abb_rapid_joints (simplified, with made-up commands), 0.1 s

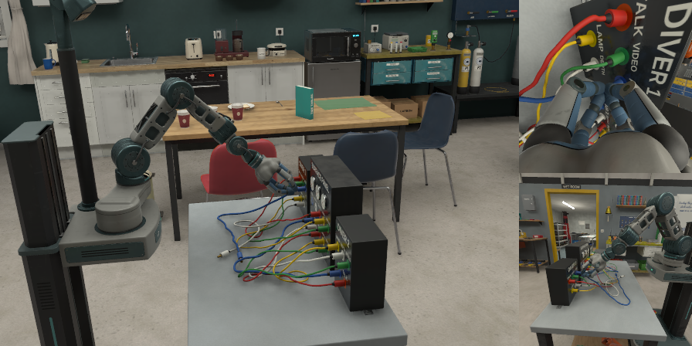R joints -79 61 35 109 18 -10 65, 644 238 135, 75 -8 -66, 39 -75 53, 3, tips 0 -13 157, 8 0 159, 0 9 159, -13 0 157. Torso joints 589. Base. Camera 346 -1525 862, 10 93 -35, 99 -11 -3
MoveAbsJ [-78.9,60.6,34.9,109.5,18.1,-9.6,64.6], v10, fine, tool0;
g_MoveTo 2.9;
Set_thumb [0.0,-13.4,156.8];
Set_index [8.4,0.0,158.8];
Set_middle [0.0,8.5,158.6];
Set_ring [-12.6,0.0,156.8];
Set_torso [589.4];
Set_base [0.0,0.0,0.0];

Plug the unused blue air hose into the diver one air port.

MoveAbsJ [-78.0,59.9,36.1,107.5,19.0,-10.1,65.3], v100, fine, tool0;
g_MoveTo 0.0;
Set_thumb [0.0,18.9,133.0];
Set_index [-39.8,0.0,112.5];
Set_middle [0.0,-38.6,113.5];
Set_ring [32.2,0.0,116.6];
Set_base [0.2,0.0,0.0];
